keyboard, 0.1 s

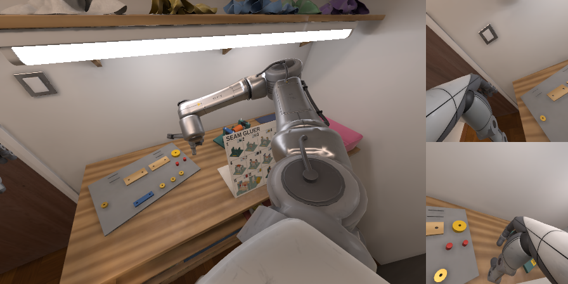R -87 507 528, -3 100 1, 6 -1 100, 16, tips 16 28 122, 17 74 124, 7 47 80, -11 43 72. L -512 292 226, 0 100 0, 70 0 -72, 104, tips 9 10 133, 25 -112 135, 6 -113 135, -11 -113 131. Base. Head -44 41. Camera 653, 0 66 75, 100 0 0

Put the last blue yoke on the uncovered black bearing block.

R> a18 f3 s15 q4
